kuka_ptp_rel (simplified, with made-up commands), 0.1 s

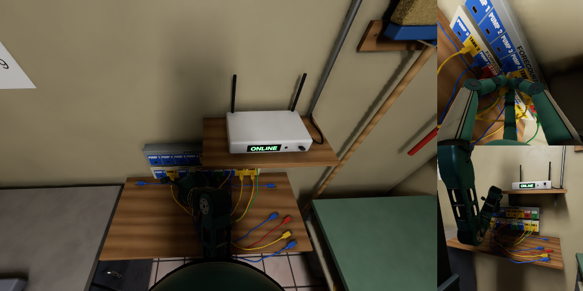R joints 0 0 135 38 -94 53, 513 80 1108, 90 8 -43, 29 -86 43, 6, tips 0 -15 151, 2 1 150, -14 8 150. Torso joints 779. Base. Camera 110 -2 1678, 68 -2 -73, -3 -100 0

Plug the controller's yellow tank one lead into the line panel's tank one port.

PTP_REL {A1 -0.13, A2 -0.75, A3 -2.06, A4 -1.92, A5 4.10, A6 0.12}
GRIP(0.0)
